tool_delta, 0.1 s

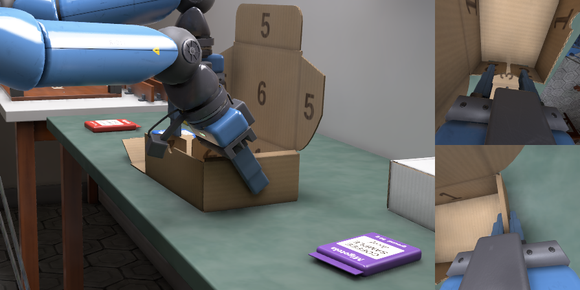R 57 261 993, 51 82 27, 44 2 -90, 13. L -37 220 1186, 1 100 1, -92 1 -39, 51. Base. Camera 300, 0 21 98, 100 -2 0

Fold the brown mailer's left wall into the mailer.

R495502506499500500496 L498505515498500500501 B500500500
